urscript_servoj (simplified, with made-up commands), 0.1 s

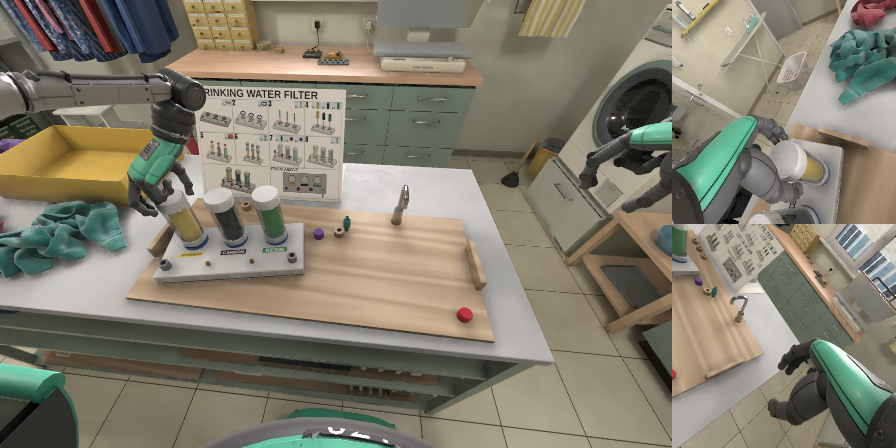R joints 84 89 -71 107 102 -63 -14, 459 -376 1131, 2 1 -100, 86 50 2, 44, tips 15 17 124, 24 76 125, 7 76 126, -10 40 66, -21 39 60. L joints 111 49 -125 76 98 -109 165, 459 411 1032, 1 1 -100, 81 -59 0, 64, tips 15 -7 125, 24 -86 125, 6 -87 125, -10 -40 65, -22 -40 59. Torso joints 337. Base. Head 7 45. Camera 99 10 1394, 67 9 -74, 12 -99 -1
right: servoj([1.4665, 1.5566, -1.2414, 1.8597, 1.7719, -1.0964, -0.2466])
right: rq_move(137)
right: set_thumb([0.015, 0.017, 0.124])
right: set_index([0.024, 0.076, 0.125])
right: set_middle([0.007, 0.076, 0.126])
right: set_ring([-0.010, 0.040, 0.066])
right: set_little([-0.021, 0.039, 0.060])
left: servoj([1.9431, 0.8494, -2.1851, 1.3346, 1.7037, -1.9032, 2.8812])
left: rq_move(85)
left: set_thumb([0.015, -0.007, 0.125])
left: set_index([0.024, -0.086, 0.125])
left: set_middle([0.006, -0.087, 0.125])
left: set_ring([-0.010, -0.040, 0.065])
left: set_little([-0.022, -0.040, 0.059])
set_torso([0.337])
set_base([0.000, 0.000, 0.0000])
set_head([0.1245, 0.7838])

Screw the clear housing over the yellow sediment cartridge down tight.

right: servoj([1.4661, 1.5551, -1.2418, 1.8573, 1.7721, -1.0963, -0.2476])
right: rq_move(136)
right: set_thumb([0.015, 0.016, 0.124])
right: set_middle([0.006, 0.076, 0.126])
right: set_little([-0.022, 0.039, 0.060])
left: servoj([1.9431, 0.8484, -2.1850, 1.3349, 1.7016, -1.9021, 2.8771])
left: rq_move(99)
left: set_thumb([0.015, -0.011, 0.125])
left: set_index([0.024, -0.082, 0.125])
left: set_middle([0.007, -0.083, 0.125])
left: set_ring([-0.010, -0.040, 0.066])
left: set_little([-0.022, -0.040, 0.058])
